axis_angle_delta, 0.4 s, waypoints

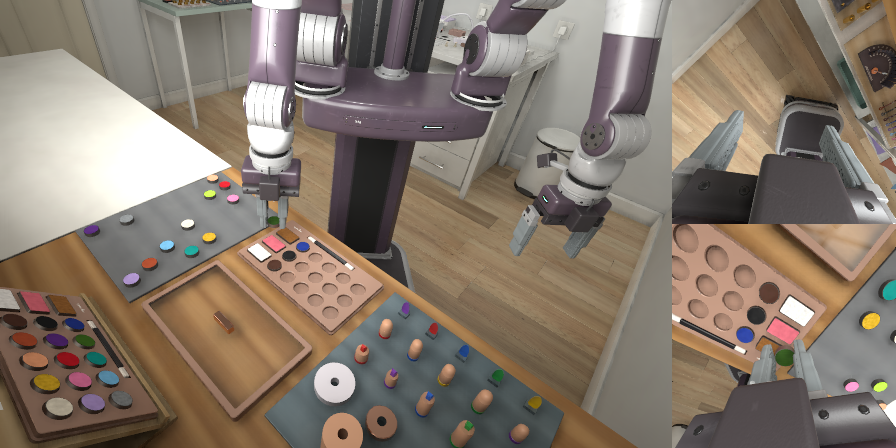R 368 -259 811, -1 -1 -100, -1 -100 1, 24. L 430 237 825, 0 0 -100, 0 -100 0, 94. Base. Camera 901 -189 1265, -76 7 -65, 2 100 8

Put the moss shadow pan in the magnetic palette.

right position: 3.9 7.7 -1.6; rotation: 0.78 -0.57 -0.25 1.0; gripper: 0.0
left position: 0.0 0.0 0.0; rotation: -0.85 -0.52 -0.04 0.1
base: 0.0 0.0 0.0
